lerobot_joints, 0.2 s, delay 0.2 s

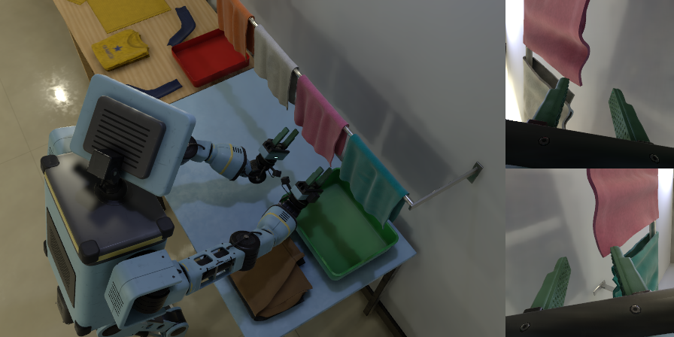R joints 83 0 -107 27 -68 -83 64, 721 -115 296, 66 0 75, -75 1 66, 49. L joints 86 -2 -116 30 -59 -86 61, 713 85 295, 67 -2 74, 74 1 -67, 49. Torso joints 466. Base. Camera 45 -789 1730, 28 47 -84, 86 -51 -1
{"right_j1.pos": 83.3, "right_j2.pos": -0.2, "right_j3.pos": -106.9, "right_j4.pos": 26.7, "right_j5.pos": -68.0, "right_j6.pos": -83.2, "right_j7.pos": 63.9, "right_grip.pos": 45, "left_j1.pos": 85.6, "left_j2.pos": -2.0, "left_j3.pos": -116.1, "left_j4.pos": 30.1, "left_j5.pos": -58.5, "left_j6.pos": -85.6, "left_j7.pos": 60.9, "left_grip.pos": 45, "t1.pos": 465.9, "forward.pos": 0.0, "left.pos": 0.0, "turn_left.pos": 0.0}

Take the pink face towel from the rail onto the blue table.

{"right_j1.pos": 84.5, "right_j2.pos": -1.4, "right_j3.pos": -106.7, "right_j4.pos": 23.9, "right_j5.pos": -68.4, "right_j6.pos": -82.2, "right_j7.pos": 65.2, "right_grip.pos": 45, "left_j1.pos": 87.0, "left_j2.pos": -2.6, "left_j3.pos": -115.6, "left_j4.pos": 28.5, "left_j5.pos": -58.9, "left_j6.pos": -84.7, "left_j7.pos": 61.6, "left_grip.pos": 45, "t1.pos": 466.0, "forward.pos": -0.1, "left.pos": -0.2, "turn_left.pos": 0.0}
